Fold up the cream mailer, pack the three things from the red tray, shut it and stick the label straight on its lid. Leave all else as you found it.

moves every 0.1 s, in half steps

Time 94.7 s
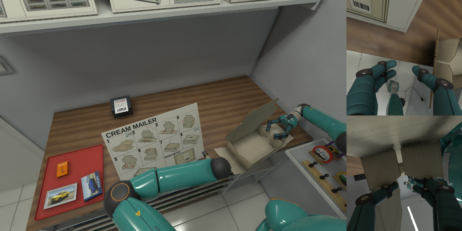C549 R633673366416524451546484413032t500478644i512529647m488526647e673632326 L547676316519592534582466546033t500525646i512476646m488475646e466614272

Rt500494502i500498500m500501500 L538476521500498500500e533486539
Rt500493502i500499500m500502500 L545466523
Rt500493501 L541462523
Rt500492501 L539462523
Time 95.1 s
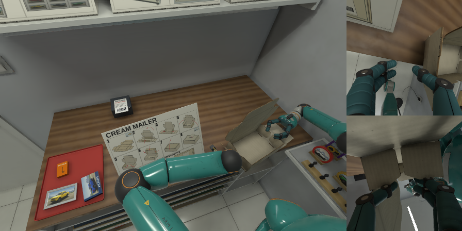C549 R633673366416524451546485413034t500477645i512529647m488527647e674632326 L555669321519592535582466546033t500525646i512476646m488475646e473611280

Rt500491501 L542466526
Rt500490501 L546474527
Rt500490501i500499499 L549482529
Rt500490502 L554486532
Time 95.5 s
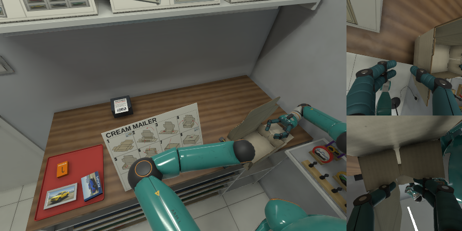C549 R633673366416524451546485413037t500473645i512527646m488528647e674632326 L564662326519592535581465546028t500521645i512476646m488475646e481608287

L554492532t500506501
L537496524t500508501
Rt500502499i500499500m500498499 Lt500509501
Rt500507499i500497500m500496499 L503502505t500507501
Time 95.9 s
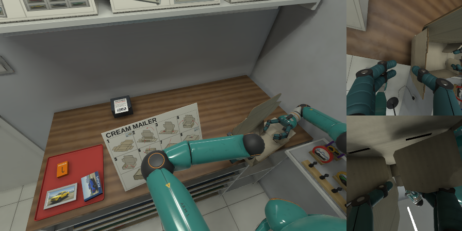C549 R633674366416524451546485413044t500467646i512528646m488527647e674632326 L571661330519592535582465546033t500526645i512476646m488475646e488608292

Rt500511497i500494499m500494498 Lt500504501
Rt500509498i500494499
R499508496500500502500t500505499m500498499 Lt500501500
Rt500500501i500500501m500501501 L500502500t500499500
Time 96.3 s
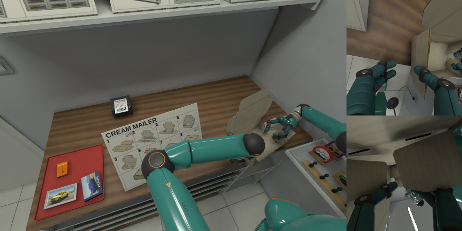C549 R632674366416525451546484413028t500477643i512523645m488522645e674632326 L571661330519592535582466546037t500529646i512476646m488475646e488607292

R501508498t500497501i500502501m500503501
Rm500503501 Lt500498500
Rt500497500i500502500m500503500 Lt500498500
Rt500497501 Lt500498500
